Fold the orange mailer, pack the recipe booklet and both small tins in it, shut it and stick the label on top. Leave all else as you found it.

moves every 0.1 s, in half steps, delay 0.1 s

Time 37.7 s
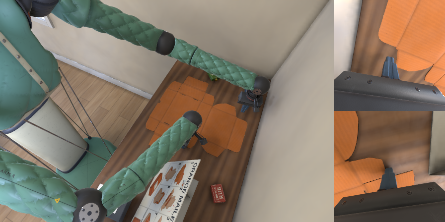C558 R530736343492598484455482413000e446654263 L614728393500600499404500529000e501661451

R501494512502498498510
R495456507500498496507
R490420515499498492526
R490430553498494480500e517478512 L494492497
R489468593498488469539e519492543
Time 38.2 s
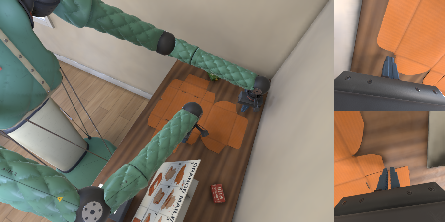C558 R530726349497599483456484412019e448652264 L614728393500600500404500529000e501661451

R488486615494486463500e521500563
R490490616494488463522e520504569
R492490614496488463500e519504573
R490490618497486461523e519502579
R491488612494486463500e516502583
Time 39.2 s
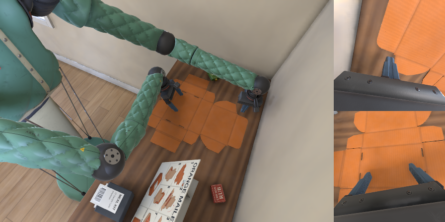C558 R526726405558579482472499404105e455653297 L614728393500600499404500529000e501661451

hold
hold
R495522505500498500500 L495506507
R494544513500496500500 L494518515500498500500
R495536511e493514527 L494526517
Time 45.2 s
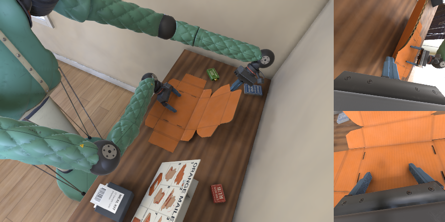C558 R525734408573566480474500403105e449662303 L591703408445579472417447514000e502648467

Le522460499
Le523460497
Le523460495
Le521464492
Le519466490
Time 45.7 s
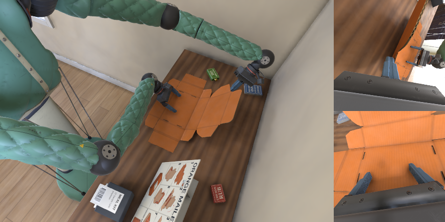C558 R525734408573566480474500403105e449662303 L591703407445579472417447514000e506637472

Le520466488
Le520466486
Le520474482
hold
hold
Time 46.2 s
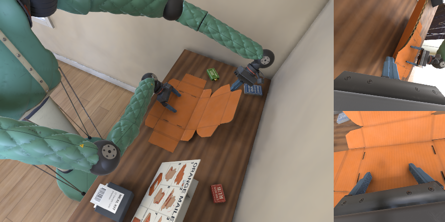C558 R525734408573566480474500403105e449662303 L591703408445579472417447514000e509627474

hold
L461482521494506487500
L426466541487512474500
L410458558485504470500
L411460554489490474500e423442622
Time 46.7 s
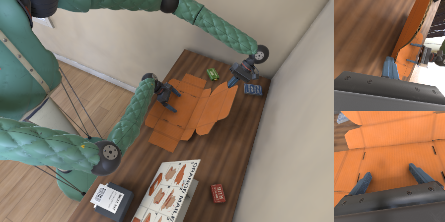C558 R525734408573566481474500403105e450662303 L585700412451582470413455520000e502623488

L413472550492468487500
L416486544492450499500
L414498544495440507500
L415510540498436516500
L415522538501434522500
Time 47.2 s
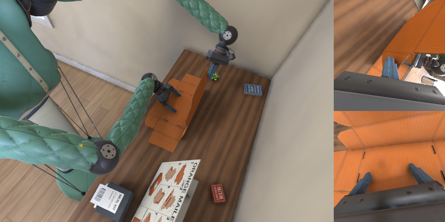C558 R525734408573566480474500403105e449662303 L562694425473584453407465492000e479604519

L417532538503436525500
L423542535505438525500
L432546530505442525500
L443548525503448523500
L459540519504456521500
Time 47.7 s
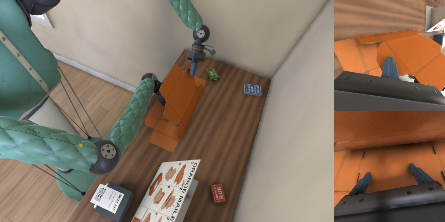C558 R525734408573566480474500403105e449662303 L541704435486581443436449442000e466588529

L506494497505470523500
L554444472507488523500
L582430456510498521500
L592440453510504519500
L590458455508506515500e567580444
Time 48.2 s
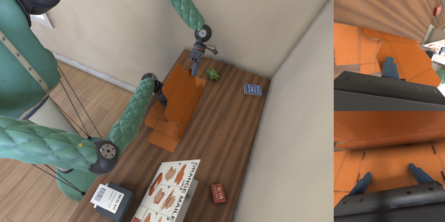C558 R525734408573566481474500403105e449662303 L547700432483582445463443427000e468591528

L586470456506506513500
L574484459505504509500
L557496465503502506500
L546502471506502503500
L539504475510502501500
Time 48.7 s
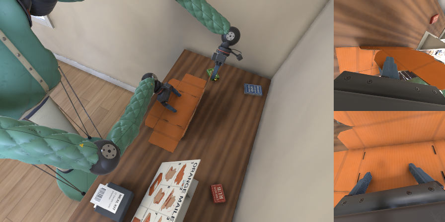C558 R525734408573566481474500403105e449661303 L569694421471582450467443425000e483609514

L535508480512502499500
L538510486514502498500
R497516496503500512500 L550514506523502495500
R493516495505500523500 L557518529529502489500e538516452
R493514493507500527500 L543528547527502477500e514500484
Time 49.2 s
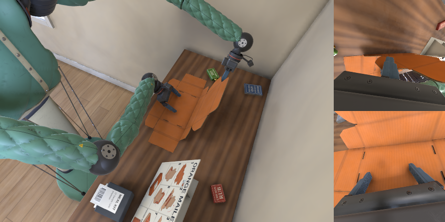C558 R525734408571567481474500403105e449662303 L581698418471588462465453419000e493616502

R491514495507500527500 L519542559519500462500e481492524
R486514496507498525500 L489556559504498450500e451480558
R484512496507498525500 L463564552491498442500
R484512496507498525500 L454566549485498440500
R486510496505500523500 L457560543484498446500
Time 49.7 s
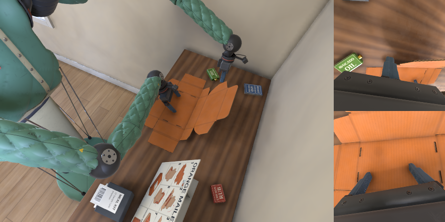C558 R524734408555582486475500403104e449662300 L585711432505596472454477414000e484610513

R488510497504500517500 L471536525490498467500
L487512506
L497498496498500498500
L496498498
hold
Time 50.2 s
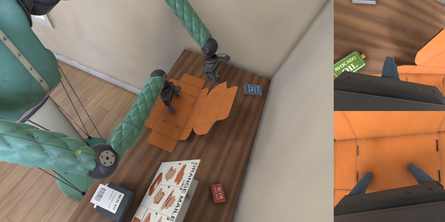C558 R522735408546588488475500403104e449662299 L579720437529589465450483415000e476604521

hold
hold
L502522482497500522500
L503542462491500543500
L489536444479502544500
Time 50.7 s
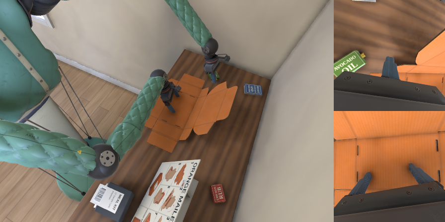C558 R522735408546588488475500403104e449662299 L579722437524590465451480415000e477607519

L470514452472500529500
L452490484482500516500
L440472515495502511500
L436466516501504510500
L432476500503504510500
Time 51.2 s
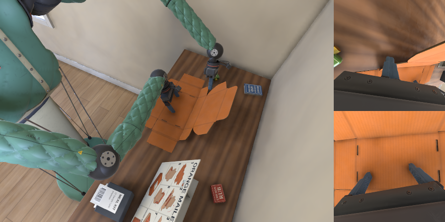C558 R522735408546588488475500403104e449662299 L571724429500587450459455421000e479612517

L432486480503502510500
L434498466503502510500
L443508457503504512500
L451516452503504512500e519530478
L462524447503504512500e526540469
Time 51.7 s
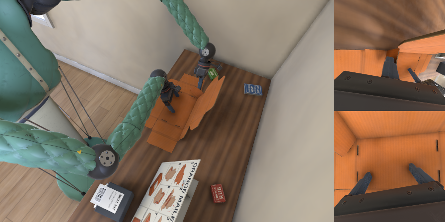C558 R522735408546588488475500403104e449662299 L554722424490587453461453421000e476608520

L472532444503504512500
L487534456503504512500
L496530465503502510500
L500514482
R494506499500496502500 L497496494
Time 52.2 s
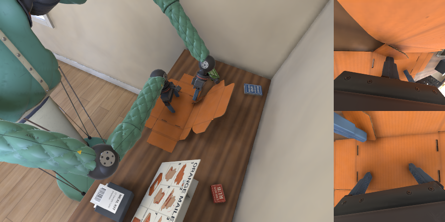C558 R522735408546588488475500403104e449662299 L549731412478587455464450421000e482618512

R481488506497474512500e514480498 L494456501
R464470512491450521484e526462485 L490422503500500500510
R455462509491440523500e526458481 L486420500509500495507
R447470506491440523460e520464482 L481438494517500490515
R443482501491442523475e518468488 L477466489530502485500
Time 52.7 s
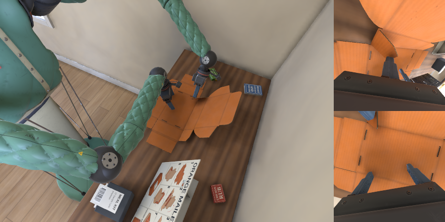C558 R516731410537593496506494400089e453656294 L547720411479588458464453420004e480612516

R440490499491442525471 L475492487538502482522
R440496499491442525500 L477504487543500481500
R438496499491442523470 L479508487541500479519
R438496499491444523500 L481518490532500482500
R437498500491446523483e513480512 L485530492522500489525
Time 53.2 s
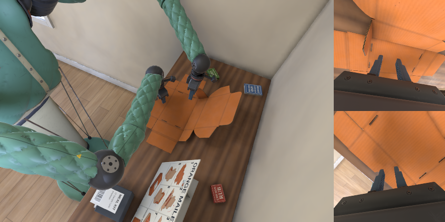C558 R501728410516599503558493419017e456649289 L542717408495599490458489410045e483612513

R435508508494456519500e508490521 L490542497511500495500
R434516512494468513500 L494554499504500498510
R457510509497484506500 L496558500
L496556500
L496540498
